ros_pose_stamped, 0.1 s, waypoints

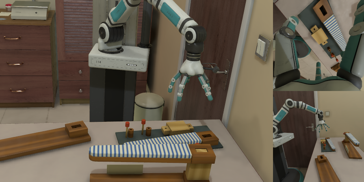R 549 423 1007, 9 4 -99, 35 -94 0, 158, tips 0 -88 147, 113 -36 129, 52 71 147, -52 71 147, -113 -36 129. Base. Camera 1856 264 1629, -90 -5 -44, -9 99 6
pose: {position: {x: 0.5485, y: 0.4233, z: 1.0067}, orientation: {x: -0.983, y: -0.179, z: -0.049, w: 0.010}}
gripper: {position: 0.1581}
thumb: {thumb_x: 0.0000, thumb_y: -0.0880, thumb_z: 0.1467}
index: {index_x: 0.1131, index_y: -0.0365, index_z: 0.1287}
middle: {middle_x: 0.0516, middle_y: 0.0707, middle_z: 0.1466}
ring: {ring_x: -0.0516, ring_y: 0.0707, ring_z: 0.1466}
little: {little_x: -0.1131, little_y: -0.0365, little_z: 0.1287}
base: {forward: 0.0000, left: 0.0000, turn_left: 0.000}

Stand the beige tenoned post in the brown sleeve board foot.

pose: {position: {x: 0.5486, y: 0.4233, z: 0.9694}, orientation: {x: -0.982, y: -0.180, z: -0.049, w: 0.008}}
thumb: {thumb_x: 0.0000, thumb_y: -0.0879, thumb_z: 0.1467}
index: {index_x: 0.1132, index_y: -0.0364, index_z: 0.1286}
middle: {middle_x: 0.0519, middle_y: 0.0712, middle_z: 0.1464}
ring: {ring_x: -0.0520, ring_y: 0.0712, ring_z: 0.1464}
little: {little_x: -0.1132, little_y: -0.0364, little_z: 0.1286}
base: {forward: 0.0000, left: -0.0008, turn_left: 0.000}
